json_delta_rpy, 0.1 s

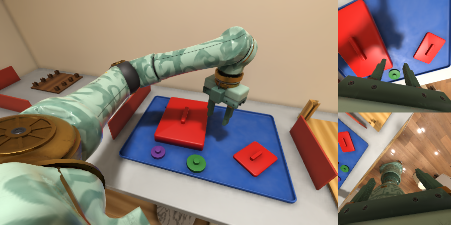R 383 -151 293, 0 0 -100, 0 -100 0, 110. L 502 271 121, -1 -1 -100, 5 -100 1, 46. Base. Head 52 40. Camera 145 67 460, 48 60 -64, 78 -62 0

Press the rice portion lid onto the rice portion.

{"left": {"position": {"x": 9.0, "y": -21.8, "z": -0.3}, "rotation": {"roll": 0.1, "pitch": -0.2, "yaw": -1.5}, "grip": 0.38}}
